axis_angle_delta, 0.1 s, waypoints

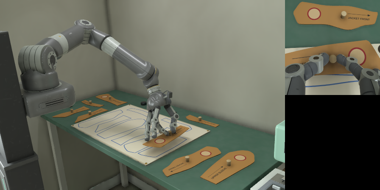R 506 -227 77, -4 -51 -86, -100 1 3, 14, tips 0 -19 176, 30 102 173, 0 18 178, -30 103 172. Base. Camera -288 -1217 660, 53 79 -31, 81 -58 -8

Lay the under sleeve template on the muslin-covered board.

position: -1.3 1.0 -1.7; rotation: -0.02 0.15 -0.99 4.0; gripper: 0.0; thumb: 0.0 0.6 -0.3; index: 0.0 0.0 0.0; middle: 0.0 -0.7 -0.2; ring: 0.0 0.0 0.0
base: 0.0 0.0 0.0
